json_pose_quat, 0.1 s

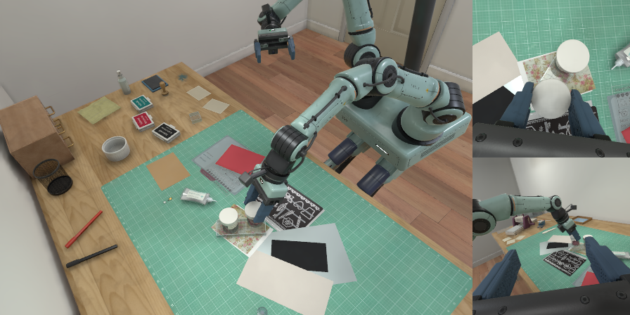R 309 -156 1046, 42 90 -7, 91 -42 0, 94. L 582 189 844, 43 -3 -90, -7 -100 0, 51. Camera 774 612 1538, -24 -65 -72, -89 44 -9
{"right": {"position": [0.309, -0.156, 1.046], "rotation": [0.367, -0.618, -0.392, -0.574], "gripper": 0.094}, "left": {"position": [0.582, 0.189, 0.844], "rotation": [0.007, 0.975, -0.035, 0.220], "gripper": 0.051}}

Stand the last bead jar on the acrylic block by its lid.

{"left": {"position": [0.583, 0.188, 0.844], "rotation": [0.008, 0.975, -0.037, 0.218], "gripper": 0.043}}
